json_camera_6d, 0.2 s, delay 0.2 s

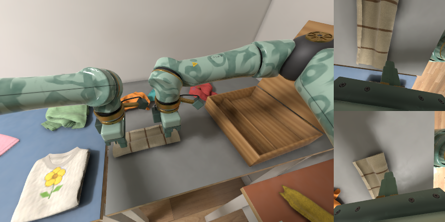R 3 76 451, 1 74 67, 23 65 -72, 0. L -140 103 424, 1 74 67, 23 65 -73, 0. Base. Head -14 46. Camera 456, 0 -70 -72
{"right": {"position": [0.003, 0.076, 0.451], "rotation": [0.974, -0.157, 0.166, 0.228, 0.654, -0.721], "gripper": 0.000}, "left": {"position": [-0.140, 0.103, 0.424], "rotation": [0.973, -0.164, 0.162, 0.230, 0.648, -0.726], "gripper": 0.000}, "base": [0.000, 0.000, 0.000], "head": [-0.251, 0.798]}

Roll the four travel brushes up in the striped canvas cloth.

{"right": {"position": [0.021, 0.070, 0.471], "rotation": [0.973, -0.161, 0.162, 0.229, 0.671, -0.706], "gripper": 0.033}, "left": {"position": [-0.164, 0.105, 0.436], "rotation": [0.973, -0.162, 0.164, 0.230, 0.667, -0.709], "gripper": 0.033}, "base": [0.000, 0.000, 0.000], "head": [-0.248, 0.799]}
